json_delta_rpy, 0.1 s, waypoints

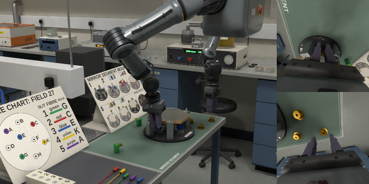R 164 -232 73, -1 0 -100, -6 -100 0, 45. L 289 138 83, -4 -17 -98, 100 0 -4, 18. Base. Camera -481 1535 695, 51 -82 -27, -85 -52 -2

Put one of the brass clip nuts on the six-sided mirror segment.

{"right": {"position": {"x": -2.2, "y": -1.8, "z": -1.5}, "rotation": {"roll": 0.0, "pitch": 0.0, "yaw": 1.1}}, "left": {"position": {"x": 0.3, "y": 0.3, "z": 0.0}, "rotation": {"roll": 0.2, "pitch": -0.2, "yaw": 0.0}}, "base": {"forward": 0.1, "left": -0.5, "turn_left": 0.0}}
